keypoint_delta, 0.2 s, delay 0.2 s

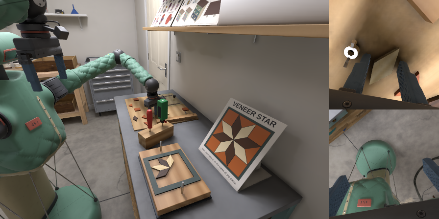R -344 143 471, 0 100 0, -2 0 -100, 110. L -77 528 957, 0 100 0, -69 0 -72, 41. Camera 553, 0 45 89, 100 0 0

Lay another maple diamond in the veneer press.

R500500500500500500500500500 L500500498500500500500500500
